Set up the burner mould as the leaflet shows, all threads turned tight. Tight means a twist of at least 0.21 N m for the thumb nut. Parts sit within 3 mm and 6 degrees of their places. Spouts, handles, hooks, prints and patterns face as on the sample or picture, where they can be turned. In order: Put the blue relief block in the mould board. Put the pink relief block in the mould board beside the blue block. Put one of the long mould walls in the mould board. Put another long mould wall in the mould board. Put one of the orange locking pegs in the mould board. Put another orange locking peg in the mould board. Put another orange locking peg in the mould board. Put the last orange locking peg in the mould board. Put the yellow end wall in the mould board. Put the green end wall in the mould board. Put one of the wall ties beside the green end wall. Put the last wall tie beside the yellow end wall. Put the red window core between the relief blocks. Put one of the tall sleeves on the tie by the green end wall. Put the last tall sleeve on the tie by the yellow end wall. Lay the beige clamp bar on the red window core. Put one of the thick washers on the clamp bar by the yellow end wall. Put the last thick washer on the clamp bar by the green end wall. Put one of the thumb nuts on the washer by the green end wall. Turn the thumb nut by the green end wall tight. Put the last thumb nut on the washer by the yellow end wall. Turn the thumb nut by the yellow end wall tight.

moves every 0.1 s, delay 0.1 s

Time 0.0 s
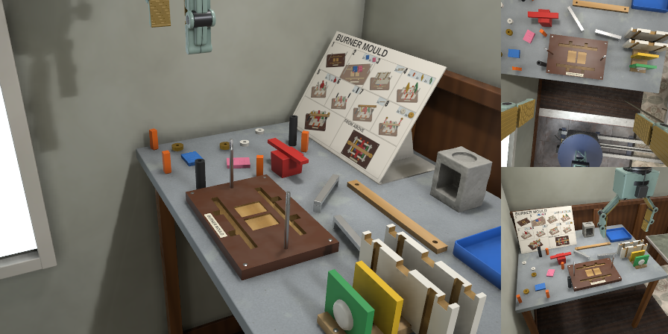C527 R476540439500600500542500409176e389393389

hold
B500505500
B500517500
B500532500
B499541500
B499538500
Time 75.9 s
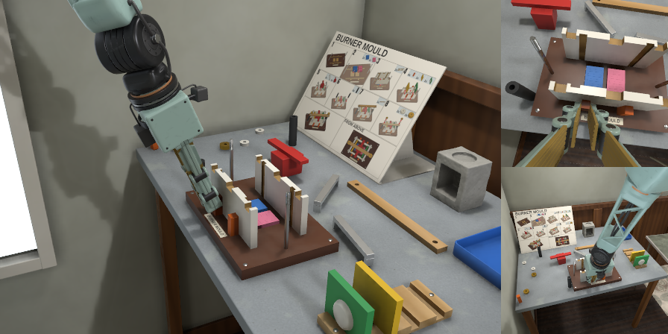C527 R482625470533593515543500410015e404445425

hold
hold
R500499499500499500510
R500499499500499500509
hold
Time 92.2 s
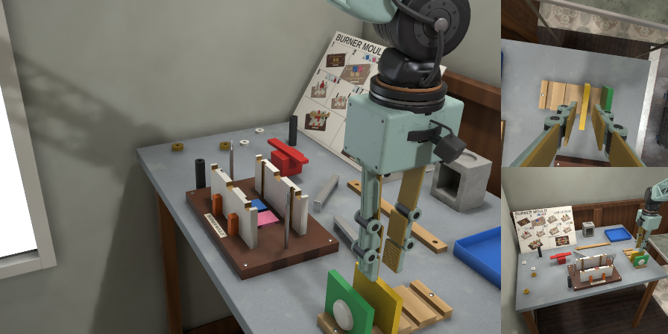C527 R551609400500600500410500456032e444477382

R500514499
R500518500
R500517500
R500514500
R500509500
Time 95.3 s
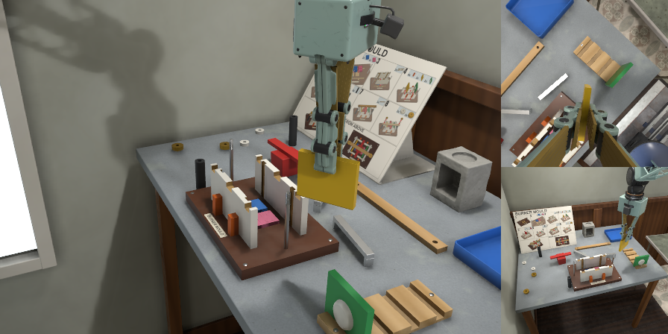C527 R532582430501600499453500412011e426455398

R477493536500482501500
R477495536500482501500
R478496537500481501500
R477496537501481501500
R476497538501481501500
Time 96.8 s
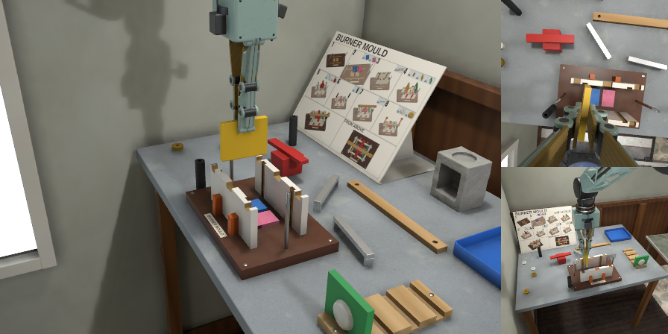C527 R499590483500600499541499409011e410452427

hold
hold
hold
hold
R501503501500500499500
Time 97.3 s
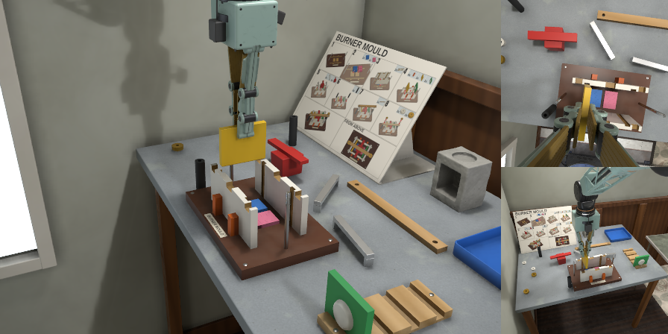C527 R499592483500600500543500410011e411453427

R501505501499500499500
R501507501499500499500
R500507500
R500508500
R500509500
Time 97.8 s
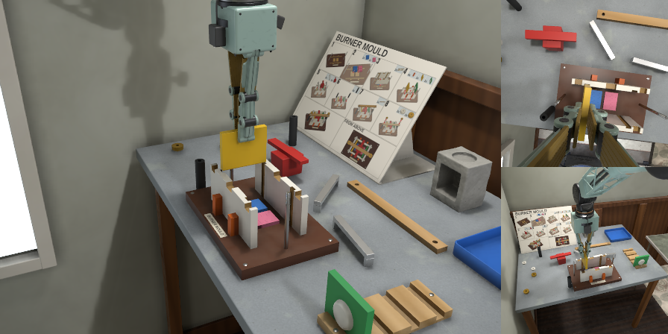C527 R499595484501600499543499410011e411454429

R500515499
R500521499
R500524500
R500523500
R500520500
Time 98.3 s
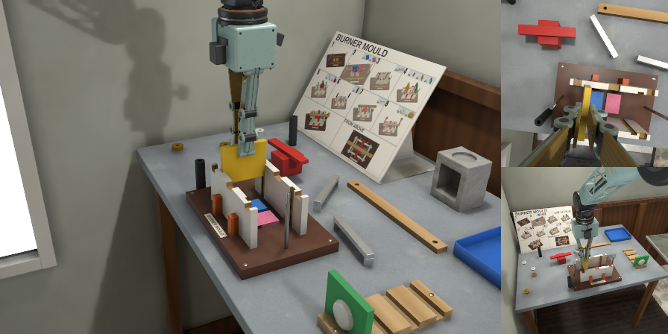C527 R499603484501600499543499410011e414458430

R500518500
R500515500
R500513500
R500510500
R500508500
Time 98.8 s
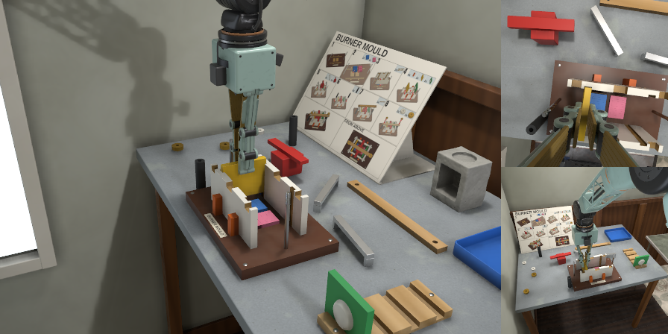C527 R499613484501600499543499410011e416462432

R500505500
R500503500
hold
hold
R500501500500500500513
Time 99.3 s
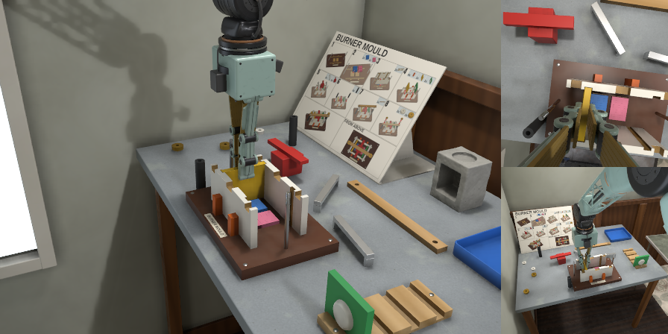C527 R499615484501600499543499410011e417463432

hold
hold
hold
hold
hold
R500495500
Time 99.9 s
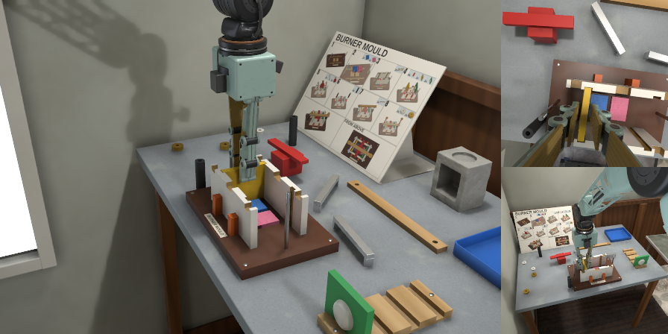C527 R499615484501600499543499410024e417464432

R500486500
R500477497500498500500
R499470493500496500500
R500472480500492500508
R500479462500486500500
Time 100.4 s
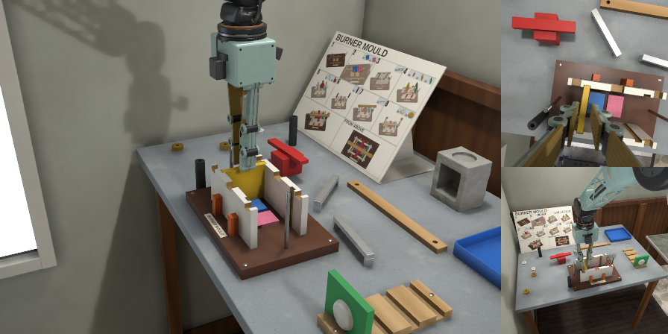C527 R499607482501600499545499411024e414459430

R502489450500482501500
R504494449500481501500
R506496453500481501500
R507497457499480501500
R509499458499480501500
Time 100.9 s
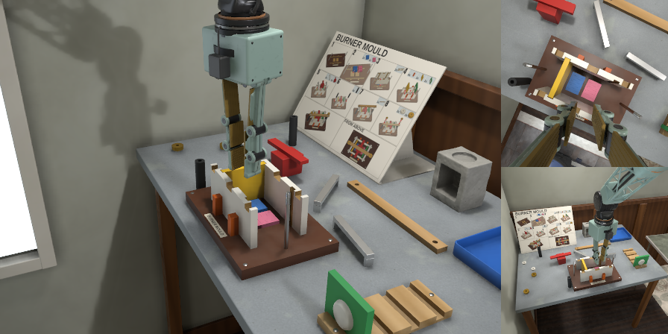C527 R500600460502600501570499429032e413448415

R511501461499480500500
R512500462499480500500
R513500464499481500500
R515501465499481500500
R516501465499480500500
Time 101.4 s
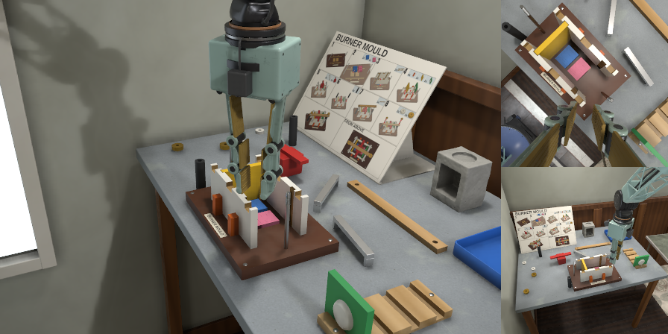C527 R506600439501600501591500459032e416446403

R518502465499480500500
R519502466499481500500
R521502466499481500500
R523502466499480499500
R526504465499480499500
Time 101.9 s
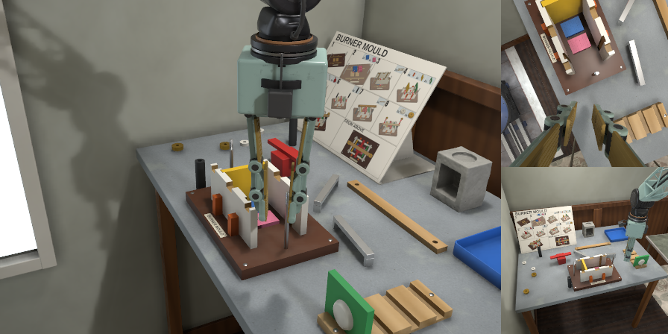C527 R515601421500600501600500494032e422449393

R529505465499480499500
R532506465499481499500
R534509465499482499500
R532510469499484499500
R527512475499488499500
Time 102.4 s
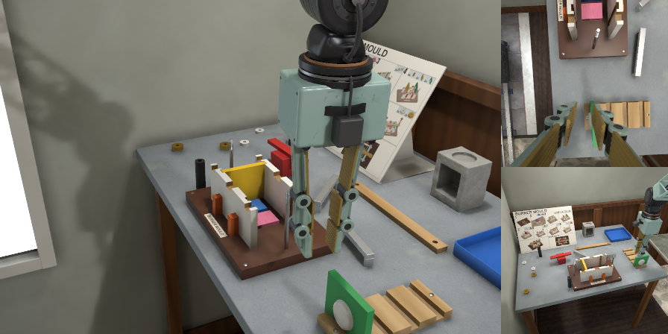C527 R530604403499600501596500529032e432458383

R519512484500492499500
R511511491500495499500
R504508497499497498500
R502503500
hold
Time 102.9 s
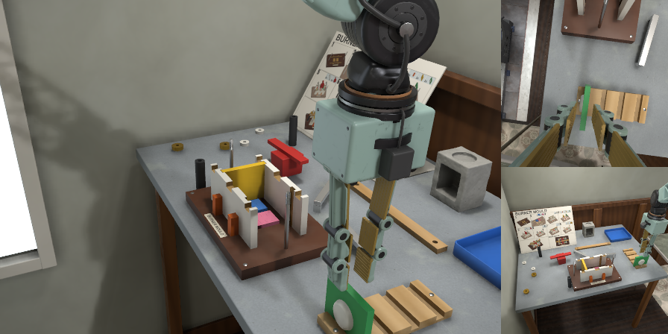C527 R539609394499600501590501543032e438466379

hold
hold
R500507500
R500514500
R500518500
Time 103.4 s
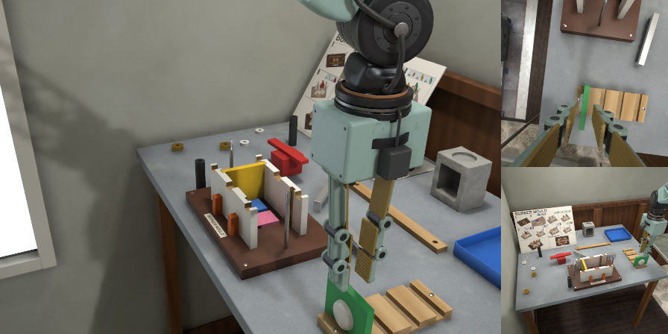C527 R539610394500600500590500543032e438466379

R500515500
R500510500
R500507500
R500503500
hold
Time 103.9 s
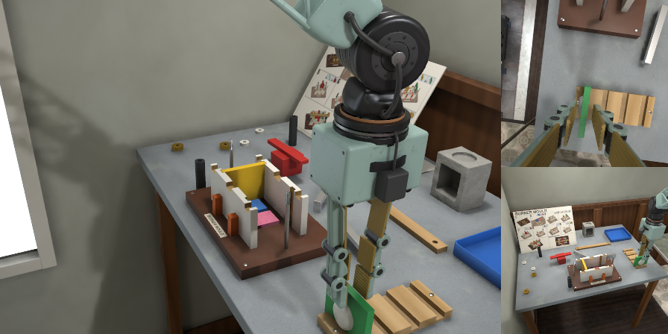C527 R539617394500600500590500543032e440470380

R500501500
R500500500500500500468
hold
hold
hold
hold
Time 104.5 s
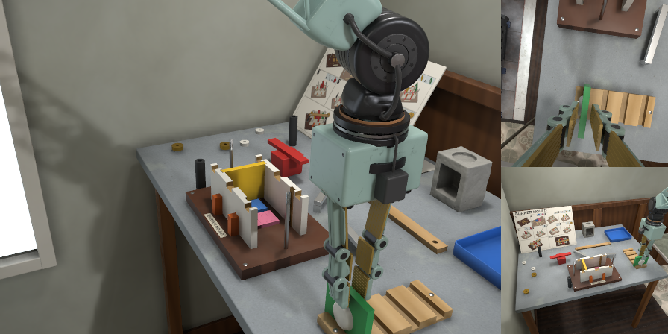C527 R540617394500600500590500543019e440470380

hold
hold
hold
R500495500
R500487500
R499477501500501500500
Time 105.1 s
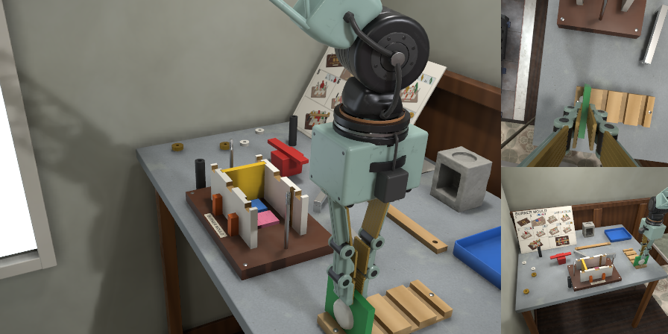C527 R540616394500600500590500543011e440469380

R499469502500504500500
R497464507500509501500
R493463515500514501500
R490468523500518501500
R488472527500519500500
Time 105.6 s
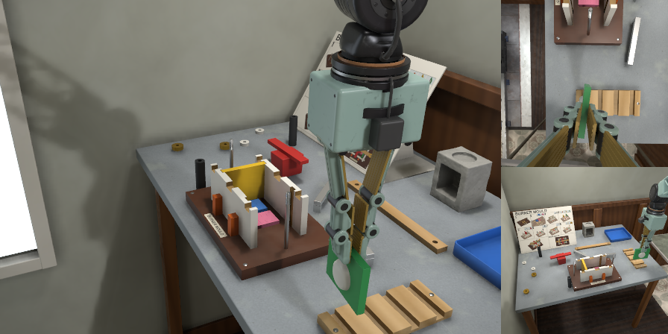C527 R538599399501600500596499529011e435461380

R488478528500520501500
R487482528500520501500
R488485528500519501500
R488486528501519501500
R488486527501519500500
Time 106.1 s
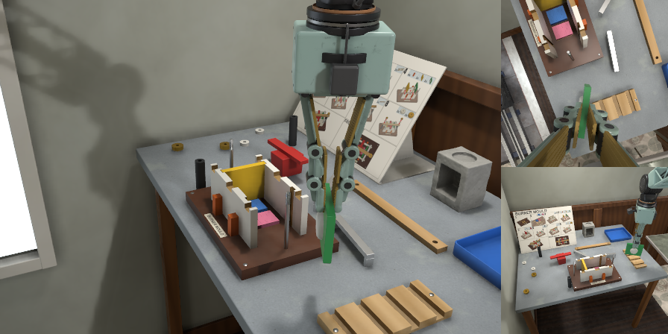C527 R531589413501600499600499493011e428454388

R488488527501520500500
R488488528500520501500
R488489527500519501500
R487489527500519501500
R487489527501519500500
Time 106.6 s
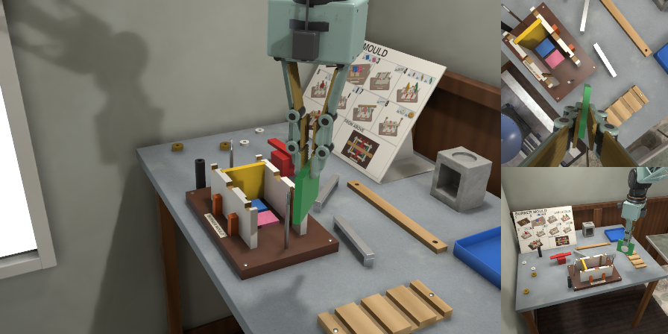C527 R525583428500600499591499458011e422450396

R488491529501519500500
R487493530501520501500
R486495531500520501500
R485497532500519500500
R486503532500519500500
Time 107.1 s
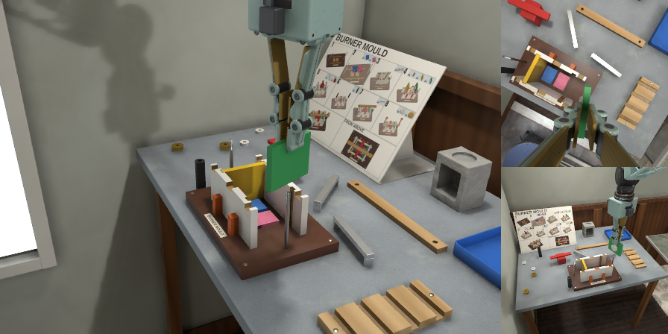C527 R518579443500600499570499428011e418447403

R487511530501518500500
R490519524501516501500
R493523515501513501500
R496522508501509500500
R498516503501506500500
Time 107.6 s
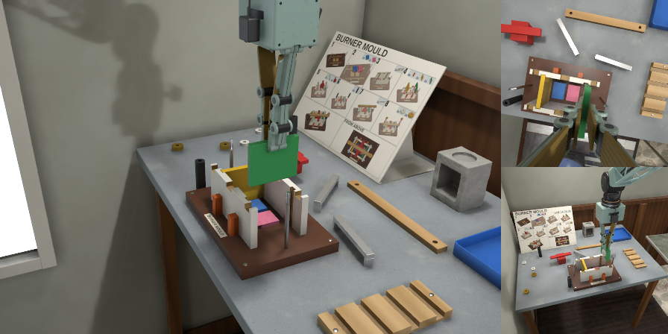C527 R513587456500600499546499411011e416450412

R499507501
R500503500501501500500
R500501500
hold
hold
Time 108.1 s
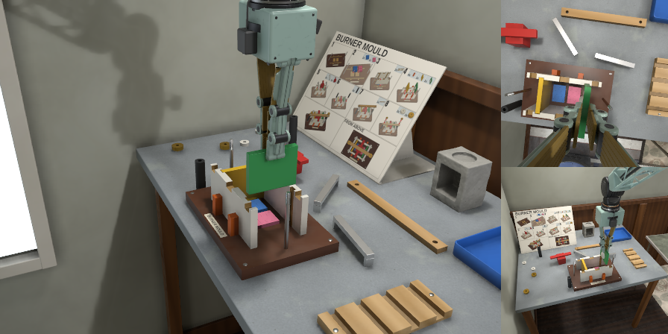C527 R513590456500600500543500410011e417451412

R499502500499501499500
R499505500
R499506500
R500507500
R500508500
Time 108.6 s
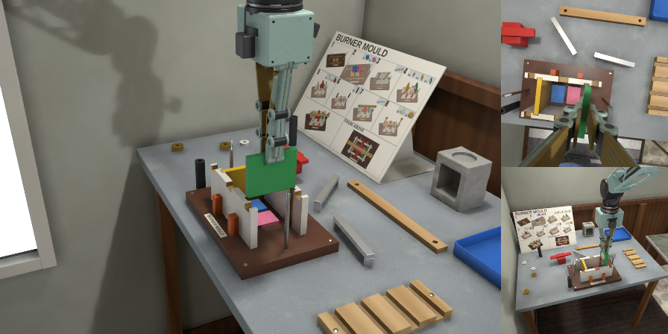C527 R512592456501600499542499409011e417451413

R500510500
R500515500
R500521500
R500524500
R500522500
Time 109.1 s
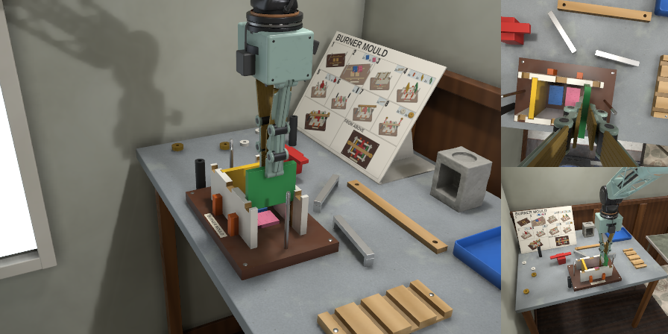C527 R512600456500600499542499409011e420454414

R500520500
R500519500
R500516500
R500512500
R500510500
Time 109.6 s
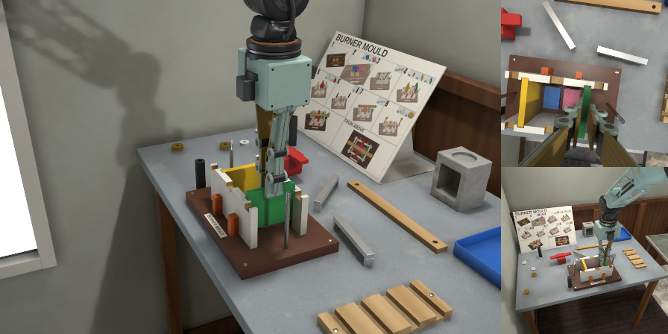C527 R512610456501600499542499409011e423459415

R500508500
R500505500
R500503500
hold
hold
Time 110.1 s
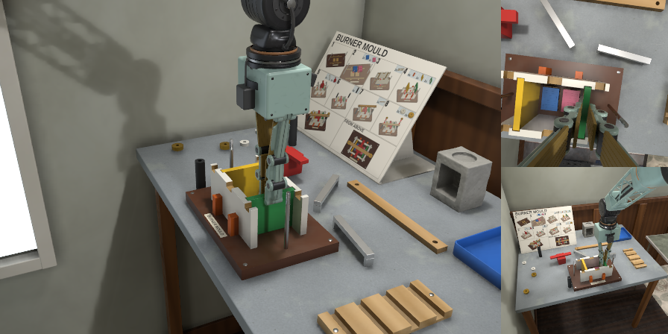C527 R512613456500600499542499409011e424461416

R500501500500500500513
hold
hold
hold
R500495500
R500488500
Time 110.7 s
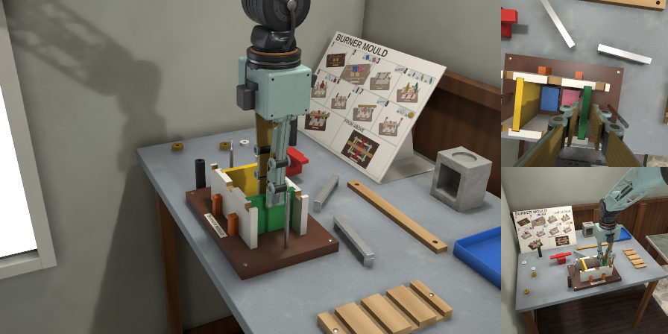C527 R512613456500600499542499409024e424461416

R503479500
R509473499
R522477498500501500500
R538488496500503500500
R550503495500504501540
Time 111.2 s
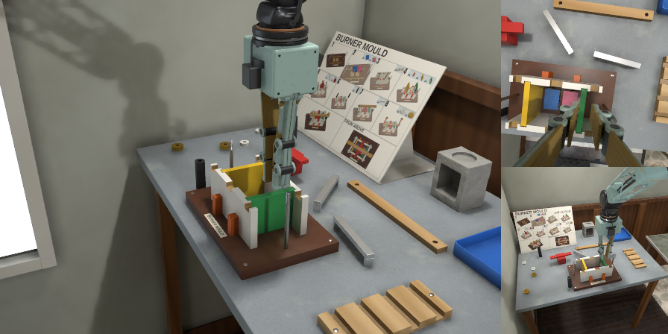C527 R516603456501600499542499409024e423459414

R554513494500504501540
R552520494500504499540
R548527495500504498540
R540533495501504498540
R531539497501503498540
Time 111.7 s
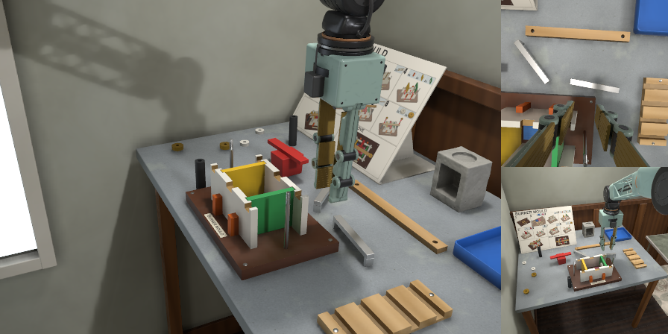C527 R542609453499600499535499406051e440484413

R520539498501503498540
R512535500500502498540
R505525499500501498540
R502516500501501498540
R501509500501501498533
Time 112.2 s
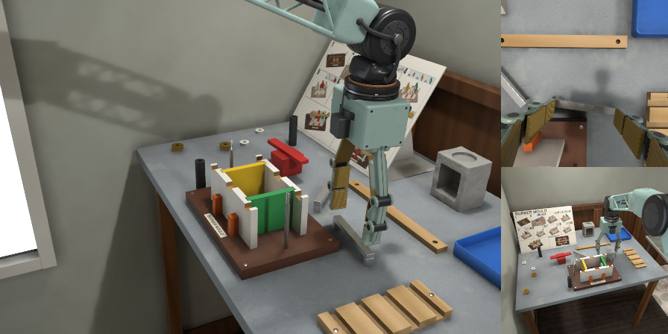C527 R551626452498600499531500405123e448504413

hold
R500501500
hold
hold
hold
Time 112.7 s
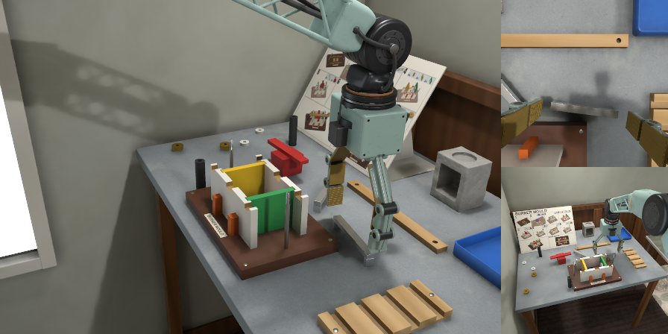C527 R552628452500600500531500405156e447503413

R500506500
R500513500500499500500
R500516501
R500514501
R500509500
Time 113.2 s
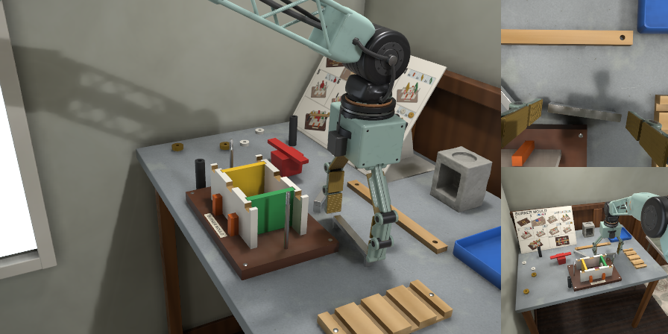C527 R552633452500600500531500405156e448505413

R500507500
hold
R500501500
hold
R500500500500500500467
hold
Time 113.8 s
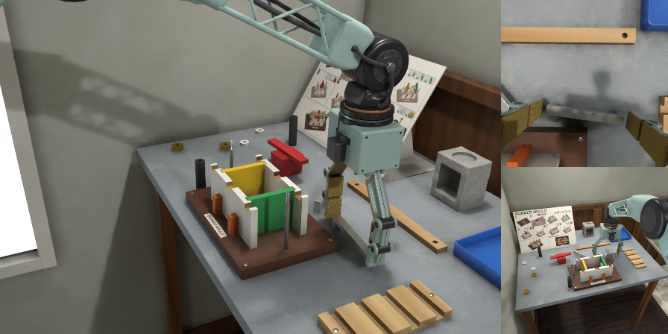C527 R552635452500600500531500405156e449507413

R500500500
hold
hold
hold
R500499500
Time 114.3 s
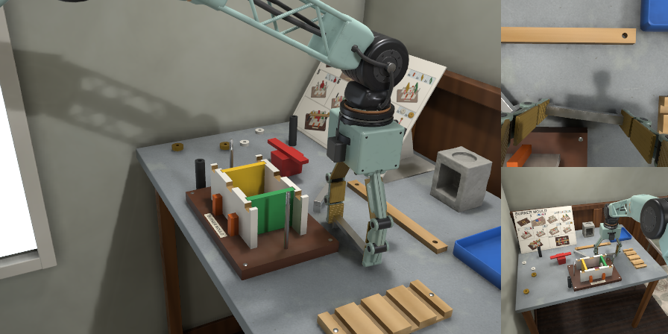C527 R552635452500600500531500405135e449507413

R500492500500501500500
R500484500500503500500
R499473499500509500500
R497468499500515500500
R494466499500518501500
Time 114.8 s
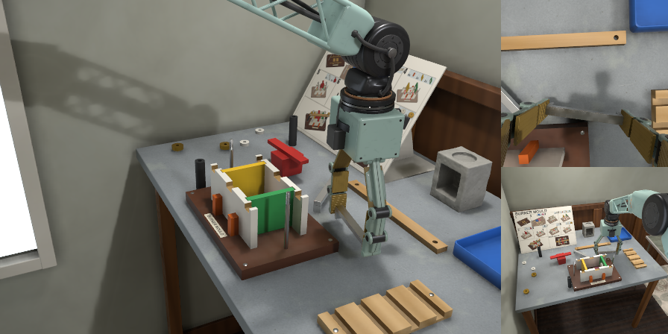C527 R551628452501600500523500403135e447503413

R491469498500518501500
R488473497499518501500
R486473497499518501500
R483475497500518501500
R480476496500518501500
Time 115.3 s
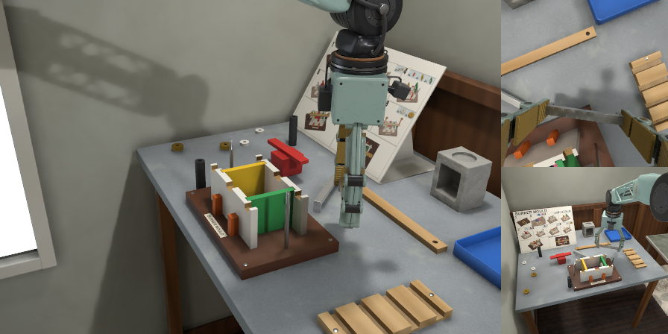C527 R546613450501600500489500401135e442488412

R476478495500518501500
R473480495500518501500
R471483494499518501500
R469485495499518502500
R469489496499518502500
